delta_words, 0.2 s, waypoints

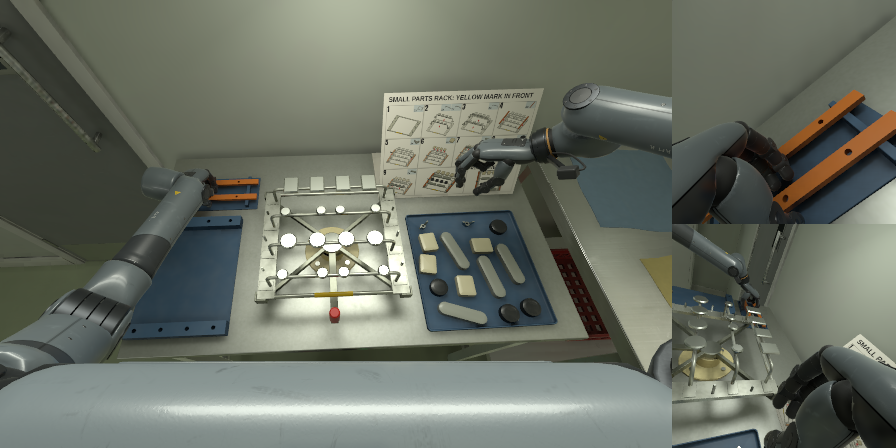R 298 524 403, -22 97 -14, -81 -10 58, 22, tips 17 27 124, 25 66 125, 6 66 124, -13 40 67. L -378 725 516, 0 100 0, 5 0 -100, 33, tips 16 -22 123, 26 -71 125, 6 -71 125, -13 -40 66. Base. Head 0 60. Camera 753, 0 87 50, 100 0 0

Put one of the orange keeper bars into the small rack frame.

R right 0 close 1t500500500i500500500m500499500r500500500 L close 11t501494500i500505500m500505500r500500500 B500500500 E500500
